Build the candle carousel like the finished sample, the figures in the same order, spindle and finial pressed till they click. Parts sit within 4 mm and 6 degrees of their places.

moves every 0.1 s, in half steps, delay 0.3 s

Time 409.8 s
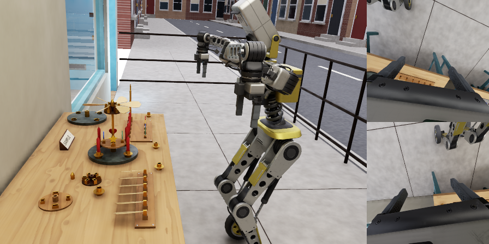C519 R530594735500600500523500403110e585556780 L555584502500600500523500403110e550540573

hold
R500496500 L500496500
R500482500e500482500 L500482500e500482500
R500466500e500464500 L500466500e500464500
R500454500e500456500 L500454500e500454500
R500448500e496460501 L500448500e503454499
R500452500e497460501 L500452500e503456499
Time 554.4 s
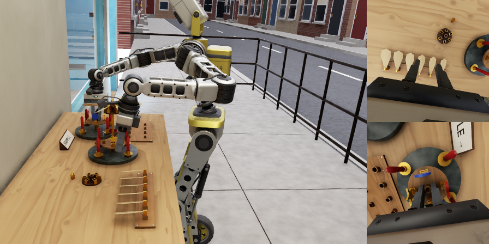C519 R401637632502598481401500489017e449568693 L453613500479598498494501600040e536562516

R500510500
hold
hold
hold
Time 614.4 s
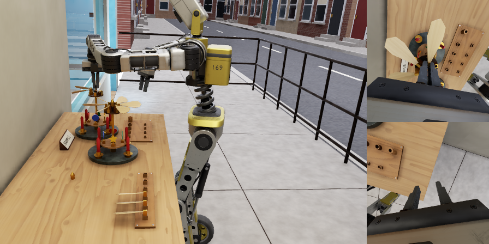C519 R446618720484598488441500581040e512550768 L400597638499600506599500514005e435553572

L500508500
hold
hold
L500504500501504498500
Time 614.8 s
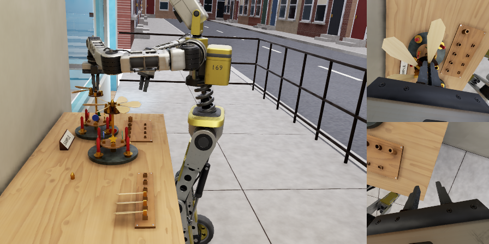C519 R446618720483598488441500581040e512550768 L400599638499600506599500514005e435555571

L502504501501506498510
L502504501498506499505
hold
L498502499500500500500
L500496500
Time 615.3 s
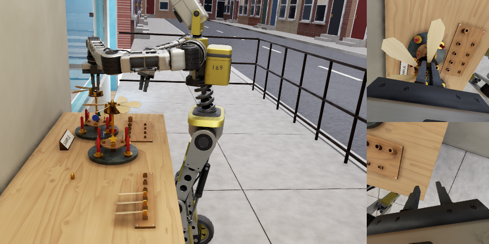C519 R446618720483598488441500581040e512550768 L400600638500600506599500512014e435555571

L501470498
L505446491500496500510
L530448462500486500500
L557466426500476500500
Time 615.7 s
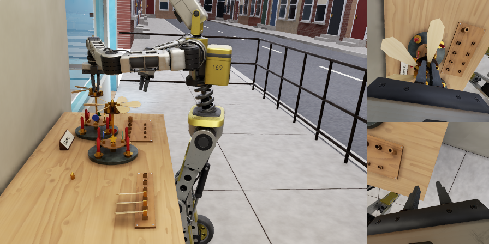C519 R446618720484598488441500581040e512550768 L400599637500600506599500511010e435555571

L573482404500472500500
L581494399498472499500
L584498397499474497500
L584500396499474497500
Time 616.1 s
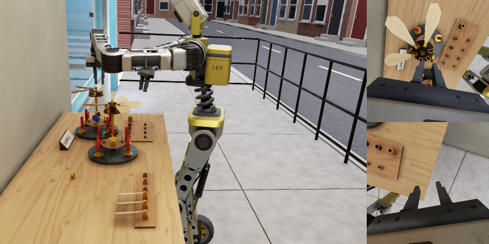C519 R446618720484598488441500581040e512550768 L408590627498600506597500523020e437551562

L582502395499474497500
L582502397499474497500
L582502395499474497500
L580500394499472497500
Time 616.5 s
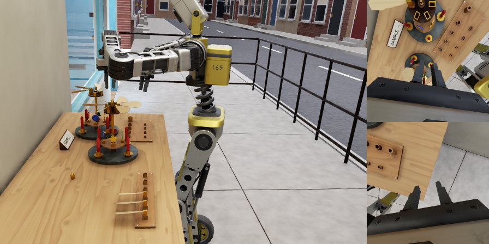C519 R446618720484598488441500581040e512550768 L426589605497600505591500542020e448552539

L575500390499472497500
L570502389499474497500
L565502385499474497500
L561500383499474497500
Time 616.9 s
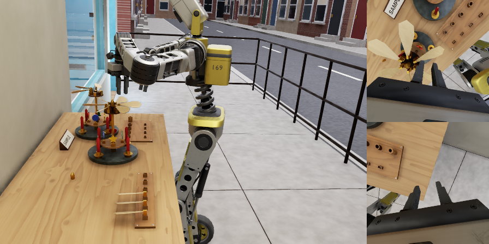C519 R446618720484598488441500581040e512550768 L441589585497600504582500557020e471550519

L553498381498474499500e664480503
L548500377498474499500
L541500374498472499500
L539500374499472497500
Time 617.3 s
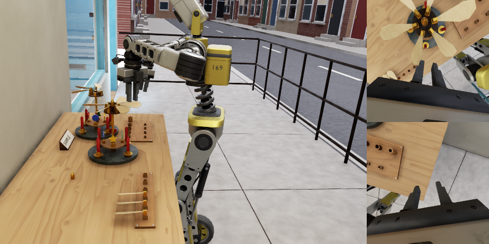C519 R446618720484598488441500581040e512550768 L455589561497600503570499572020e508544509

L535500372499474497500
L535502372498474499500e553500524
L535504372496474499500e532500517
L534508374497472497500e518498510
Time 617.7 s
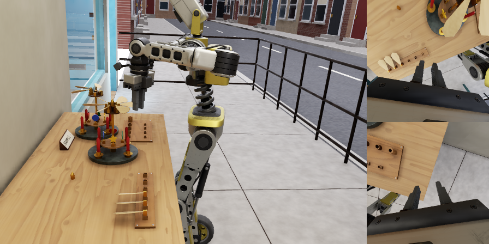C519 R446618720484598488441500581040e512550768 L466589531497600503552499586020e536541515

L533524378499470497500e509498505
L531544386498468499500e502504501
L524572405498466499500e490514492
L516598429498466499500e486516491
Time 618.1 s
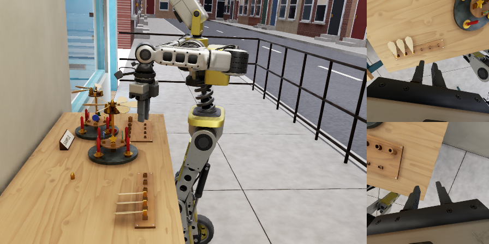C519 R446618720483598488441500581040e512550768 L472590507498600501536499593020e544540519

L508620458498468499500e482518490
L501628484499470497500e475526485
L497624497498474499500e472526484
Re500498500 L498618499498478499500e469524485
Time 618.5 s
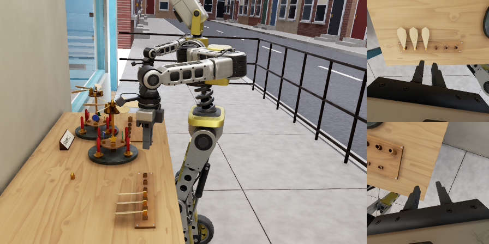C519 R446618720483598488441500581040e512550768 L478605486498600501512499599020e543543518

L500594500498484499500e470522488
L497562501498492499500e477512492
L499530502
L500508500
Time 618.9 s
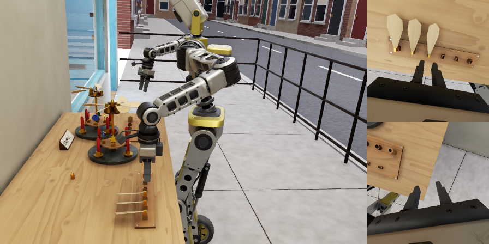C519 R446618720484598488441500581040e512550768 L479632484499600501493499600020e537548515

hold
hold
hold
L499516502500498500500
L499532504
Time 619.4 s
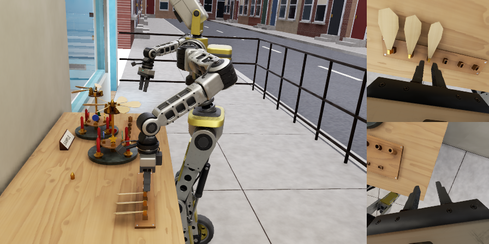C519 R446618720483598488441500581040e512550768 L479640484500600500489500599020e534550514

L499532502
L500522500
L500512500
L500504500500500500480
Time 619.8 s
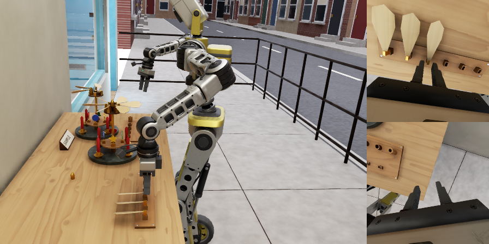C519 R446618720484598488441500581040e512550768 L478644485500600500488500599020e533550513

hold
hold
hold
L500496500
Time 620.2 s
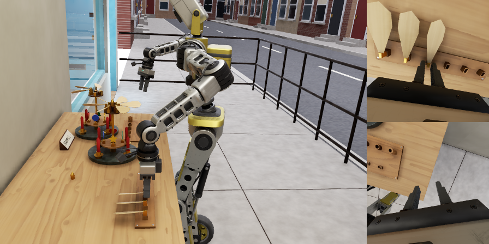C519 R446618720484598488441500581040e512550768 L479647485500600500488500599005e531551513

L497476501
L497448501502498501500e525492508
L498418499502492501500e534486512
Re500502500 L498396499500484500500e537478515
Re502502501 L500380500500478500500e533474515
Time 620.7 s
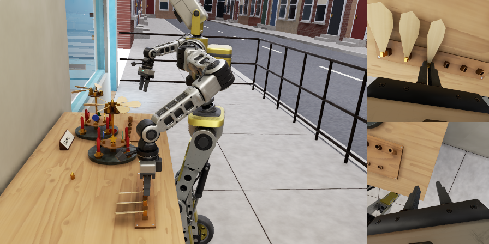C519 R446618720484598488441500581040e512550768 L478645485500600500488500599005e532550513

L499372502500474500500e527476513
L494370506500470500500e520474511
L486374516500470500500e510474508
L467388540502468501500e492482497
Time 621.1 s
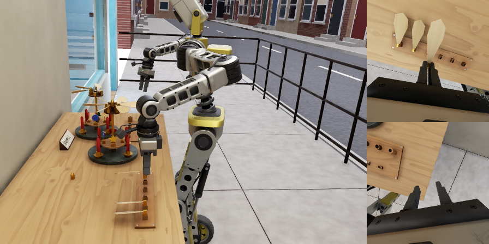C519 R446618720484598488441500581040e512550768 L478623484499600500478500598005e540546516

L450404561502464501500
L431432578499464502500
L420460591500468500500
L415482600500470500500
